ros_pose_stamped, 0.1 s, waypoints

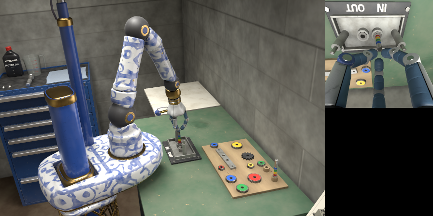R 377 87 123, 13 4 -99, 73 67 12, 10, tips 0 -12 146, 12 7 146, -12 7 146. Base. Camera -353 -1115 891, 43 80 -42, 86 -50 -7
pose: {position: {x: 0.3768, y: 0.0870, z: 0.1227}, orientation: {x: 0.403, y: 0.913, z: 0.044, w: 0.050}}
gripper: {position: 0.0100}
thumb: {thumb_x: 0.0000, thumb_y: -0.0116, thumb_z: 0.1459}
index: {index_x: 0.0118, index_y: 0.0070, index_z: 0.1462}
middle: {middle_x: -0.0117, middle_y: 0.0070, middle_z: 0.1462}
base: {forward: 0.0000, left: 0.0000, turn_left: 0.000}

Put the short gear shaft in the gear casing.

pose: {position: {x: 0.3905, y: 0.0506, z: 0.1457}, orientation: {x: 0.400, y: 0.909, z: 0.061, w: 0.099}}
gripper: {position: 0.0155}
thumb: {thumb_x: 0.0000, thumb_y: -0.0156, thumb_z: 0.1459}
index: {index_x: 0.0132, index_y: 0.0081, index_z: 0.1465}
middle: {middle_x: -0.0147, middle_y: 0.0080, middle_z: 0.1462}
base: {forward: 0.0006, left: -0.0001, turn_left: 0.000}
